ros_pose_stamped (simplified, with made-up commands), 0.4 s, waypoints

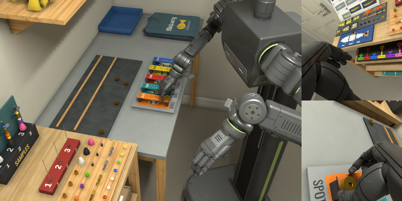R 310 -245 886, 1 0 -100, 95 30 1, 20, tips 12 17 104, 13 61 105, 5 37 55, -8 35 49, -18 34 44. L 380 389 1207, 0 0 -100, -99 -17 0, 81, tips 13 10 103, 18 -89 104, 3 -90 105, -11 -90 102, -24 -88 86. Base. Camera 669 915 1963, -17 -72 -67, -97 25 -2
right_pose: {position: {x: 0.3097, y: -0.2447, z: 0.8857}, orientation: {x: 0.592, y: 0.806, z: 0.002, w: 0.003}}
right_gripper: {position: 0.0200}
right_thumb: {thumb_x: 0.0123, thumb_y: 0.0165, thumb_z: 0.1044}
right_index: {index_x: 0.0126, index_y: 0.0612, index_z: 0.1050}
right_middle: {middle_x: 0.0050, middle_y: 0.0370, middle_z: 0.0548}
right_ring: {ring_x: -0.0082, ring_y: 0.0353, ring_z: 0.0488}
right_little: {little_x: -0.0184, little_y: 0.0339, little_z: 0.0442}
left_pose: {position: {x: 0.3796, y: 0.3891, z: 1.2068}, orientation: {x: -0.765, y: 0.644, z: 0.001, w: 0.001}}
left_gripper: {position: 0.0806}
left_thumb: {thumb_x: 0.0127, thumb_y: 0.0104, thumb_z: 0.1033}
left_index: {index_x: 0.0177, index_y: -0.0890, index_z: 0.1043}
left_middle: {middle_x: 0.0033, middle_y: -0.0895, middle_z: 0.1052}
left_ring: {ring_x: -0.0105, ring_y: -0.0901, ring_z: 0.1021}
left_little: {little_x: -0.0237, little_y: -0.0879, little_z: 0.0857}
base: {forward: 0.0000, left: 0.0000, turn_left: 0.000}

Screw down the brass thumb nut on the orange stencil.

right_pose: {position: {x: 0.3086, y: -0.2497, z: 0.8862}, orientation: {x: 0.205, y: 0.979, z: 0.000, w: 0.002}}
right_gripper: {position: 0.0224}
right_thumb: {thumb_x: 0.0127, thumb_y: 0.0154, thumb_z: 0.1039}
right_index: {index_x: 0.0126, index_y: 0.0632, index_z: 0.1050}
right_middle: {middle_x: 0.0050, middle_y: 0.0369, middle_z: 0.0614}
right_ring: {ring_x: -0.0082, ring_y: 0.0330, ring_z: 0.0542}
right_little: {little_x: -0.0183, little_y: 0.0332, little_z: 0.0470}
left_pose: {position: {x: 0.3816, y: 0.3894, z: 1.2062}, orientation: {x: -0.765, y: 0.644, z: 0.002, w: 0.001}}
